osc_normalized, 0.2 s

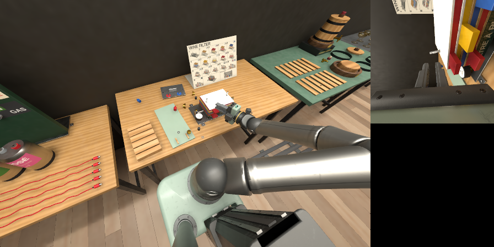R 359 -250 138, 93 34 -15, -16 0 -99, 13. Base. Camera -3 121 677, 51 -23 -83, -41 -91 0

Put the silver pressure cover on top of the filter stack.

[-0.003, -0.004, 0.084, 0.000, 0.000, 0.000, 0.76, 0.000, 0.000, 0.000]
